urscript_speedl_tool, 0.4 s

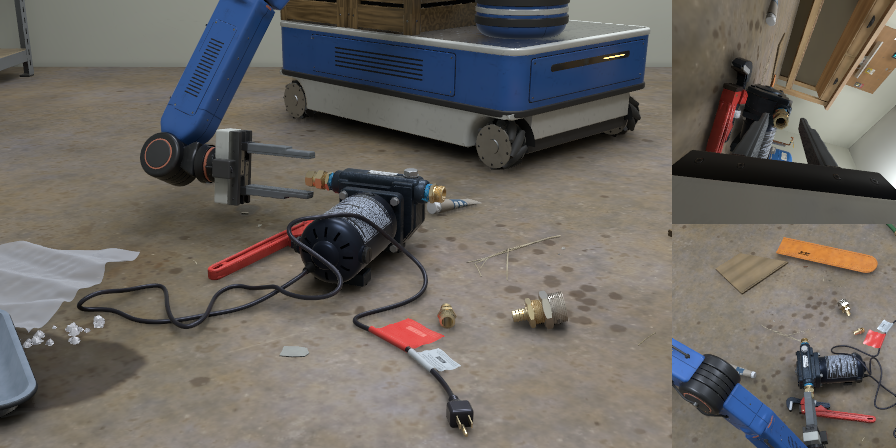R -57 398 1381, 91 0 -41, 6 -99 15, 56. Camera 511, 0 33 94, 100 1 0

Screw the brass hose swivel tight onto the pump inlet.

speedl(in_tool([-0.024, 0.143, -0.068, 0.00, 0.00, 0.00]), a=5)
rq_move(143)
